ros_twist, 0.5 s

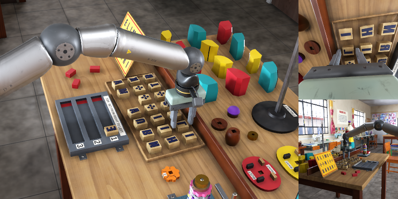R 735 47 817, 0 0 -100, -100 0 0, 47. Base. Camera 277 -789 1643, 30 73 -62, 94 -34 5

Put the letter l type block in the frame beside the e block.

twist: {linear: {x: 0.000, y: 0.000, z: -0.016}, angular: {x: 0.00, y: 0.00, z: 0.00}}
gripper: {position: 0.026}
cmd_vel: {linear: {x: 0.000, y: 0.000}, angular: {z: 0.000}}
